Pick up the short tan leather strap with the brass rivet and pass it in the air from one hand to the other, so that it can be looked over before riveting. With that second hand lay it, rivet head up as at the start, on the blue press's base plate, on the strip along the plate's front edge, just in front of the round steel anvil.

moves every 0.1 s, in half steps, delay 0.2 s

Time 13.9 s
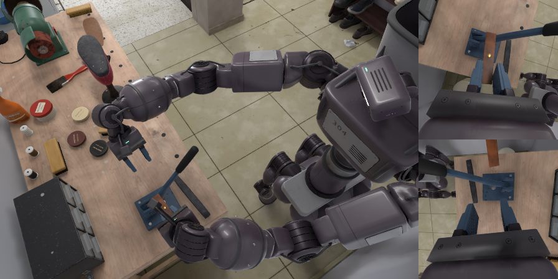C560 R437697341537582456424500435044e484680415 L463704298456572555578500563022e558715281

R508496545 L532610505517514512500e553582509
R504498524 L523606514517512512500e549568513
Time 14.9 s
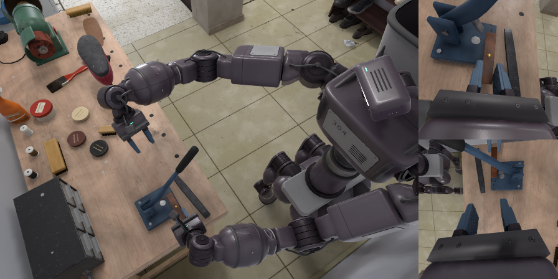C560 R438696351538582456424500435044e486681425 L461738312457556571585500552022e565731291

hold
L498500504
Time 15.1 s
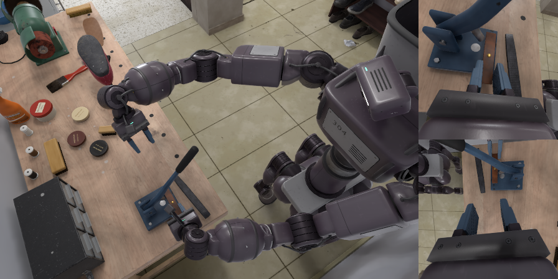C560 R438696351538582456424500435044e486681425 L459739315457556571585500552022e564729293

hold
hold
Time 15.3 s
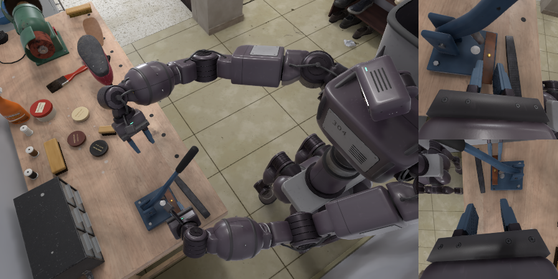C560 R438696351538582456424500435044e486681425 L459739315457556570585500552022e564729293

L496504504
L489508509
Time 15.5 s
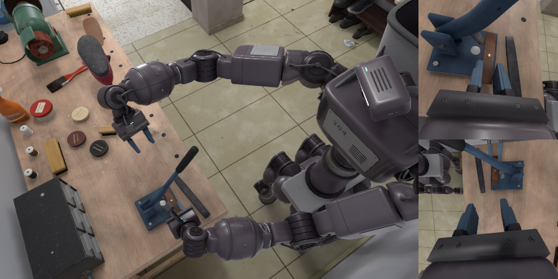C560 R438696351538582456424500435044e486681425 L459739316457556571585500552022e564729293

L485514515
L483518514500502500500
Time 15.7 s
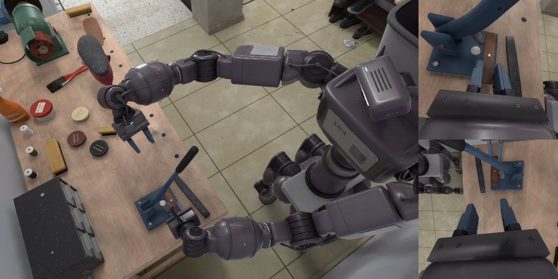C560 R438696351538582456424500435044e486681425 L458740316457556571585500552022e563728293

L489518511
L495516506
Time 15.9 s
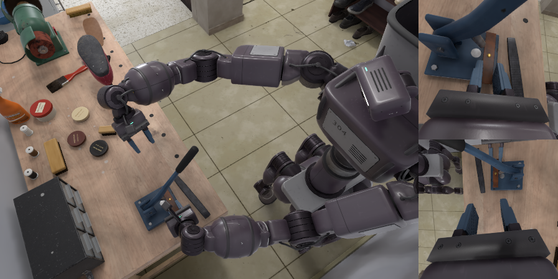C560 R438696351538582456424500435044e486681425 L456741318457556571585500552022e562726294

L500512500
hold
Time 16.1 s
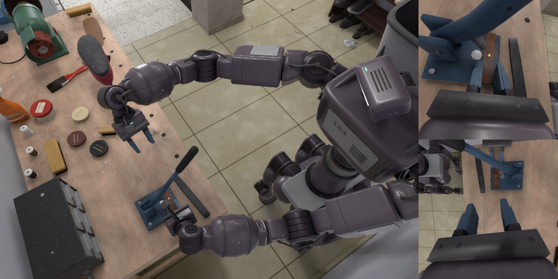C560 R438696351538582456424500435044e486681425 L455742318457556571586500552022e561725294

hold
hold
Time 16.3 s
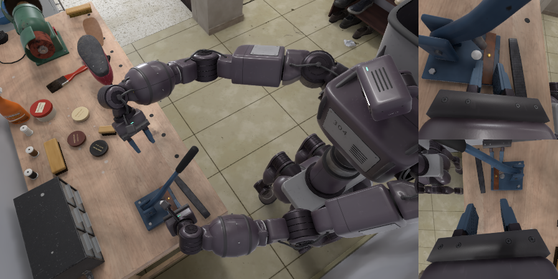C560 R438696351538582456424500435044e486681425 L455742318457555571586500552022e561725294

hold
L500512502498500498516
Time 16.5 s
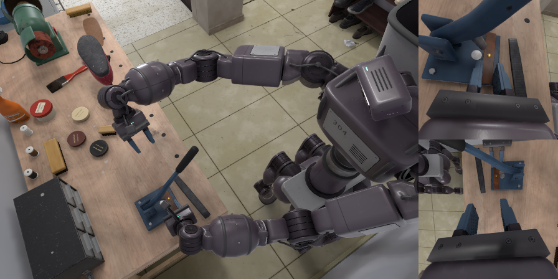C560 R438696351538582456424500435044e486681425 L455742318457555571586500552022e561725294

hold
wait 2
L507512507
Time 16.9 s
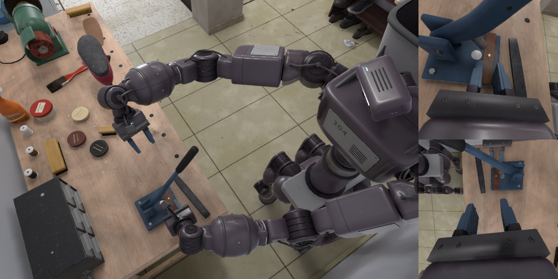C560 R438696351538582456424500435044e486681424 L455742318456556571585501552032e561725294

hold
L508506505
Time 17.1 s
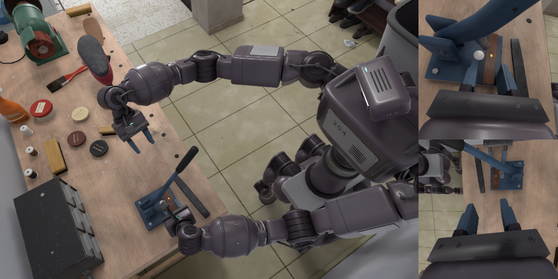C560 R438696351538582456424500435044e486681425 L454742318456556571585501552036e561725294

L512500501
L517484490
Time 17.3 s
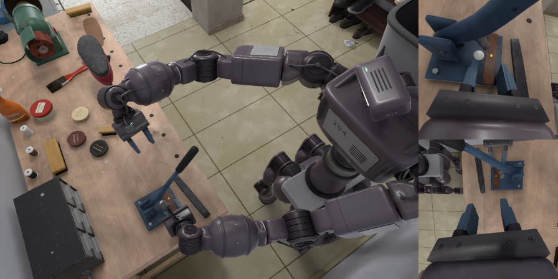C560 R438696351538582456424500435044e486681425 L454742318456556571585501552036e561725294

L525462474
L532446457
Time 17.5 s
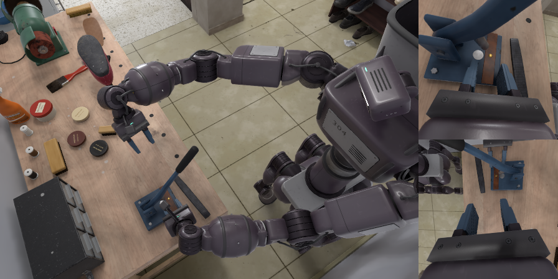C560 R438696351538582456424500435044e486681425 L456742318457556571586500552038e562727294

L545444448
L549448446
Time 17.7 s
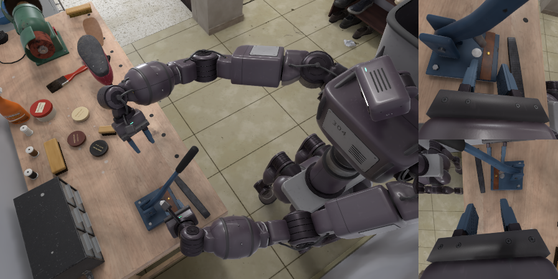C560 R438695351538582456424500435044e486681425 L458737315457556571586500552038e563728292

L549454448
L538464459
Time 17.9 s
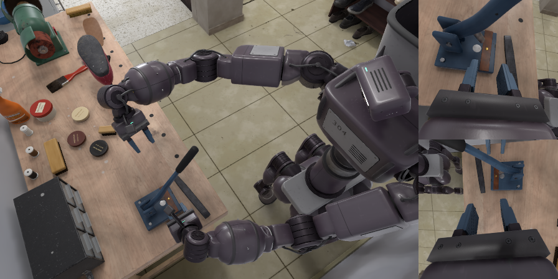C560 R438695351538582456424500435044e486681425 L463732309457556571585500552038e566731289

L527476472
L513488487
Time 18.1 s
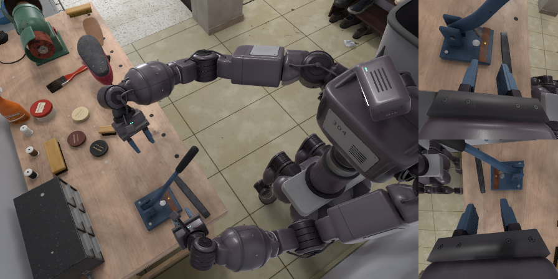C560 R438696351538582456424500435044e486681425 L468727304457556571585500552038e568732286

hold
hold
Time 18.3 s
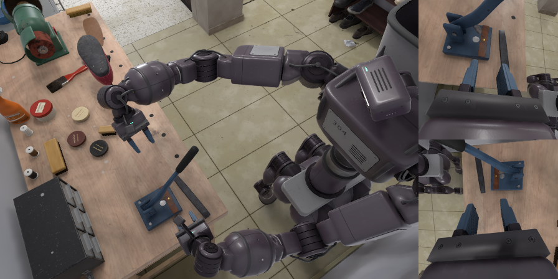C560 R438696351538582456424500435044e486681425 L470725302457556571585500552038e568733285

L500502500
hold
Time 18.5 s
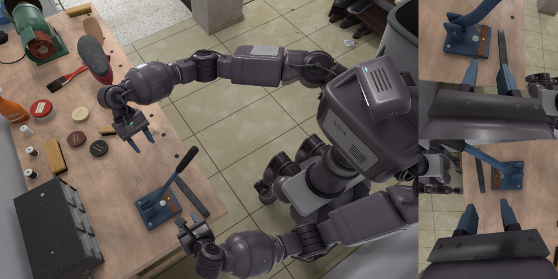C560 R438696351538582456424500435044e486681425 L470725301457556571586500552038e568733285

hold
hold
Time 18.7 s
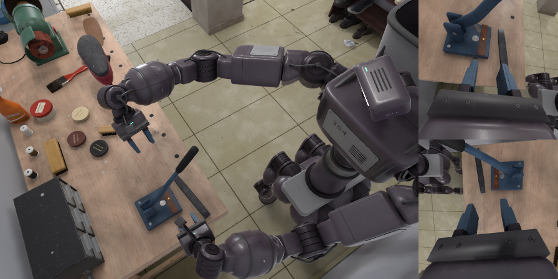C560 R438696351538582456424500435044e486681425 L470725301457556571586500552038e568733285

hold
hold
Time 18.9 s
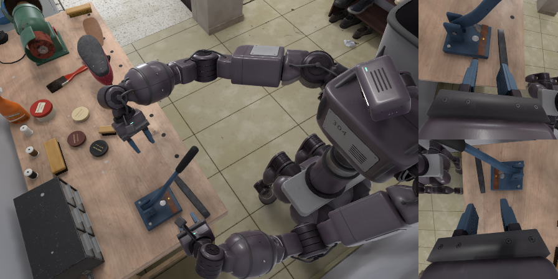C560 R438696351538582456424500435044e486681425 L470725301457556571586500552038e568733285

hold
hold
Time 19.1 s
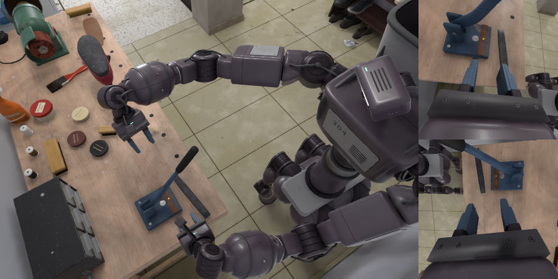C560 R438696351538582456424500435044e486681425 L470725301457556571586500552038e568733285

hold
hold
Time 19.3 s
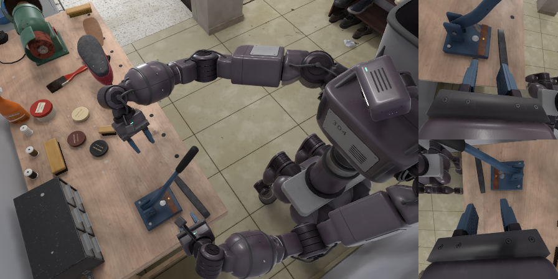C560 R438696351538582456424500435044e486681425 L470725301457556571586500552038e568733285

done
